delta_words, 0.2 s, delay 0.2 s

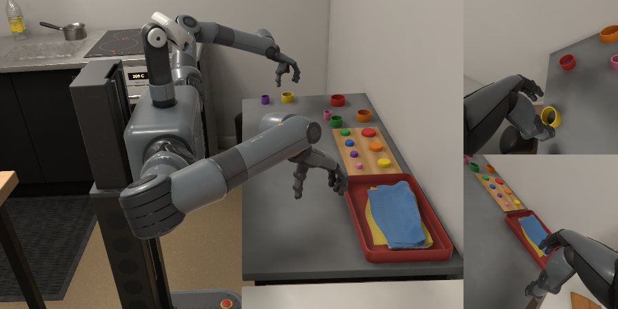R 163 650 907, -1 100 0, 95 1 32, 79, tips 16 -1 124, 28 95 125, 6 95 124, -17 95 121. L 185 729 1804, -1 100 -1, -86 -1 -51, 68, tips 17 -5 124, 27 -89 125, 6 -89 124, -13 -40 67. Base. Camera 829, -3 51 86, 100 7 0

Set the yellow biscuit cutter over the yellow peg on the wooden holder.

R right 0 open 1t500501500i500500500m500500500r500500500 L right 2 down 31 away 19 tipaway 0t500500500i500500500m500500500r500500500 B500500500
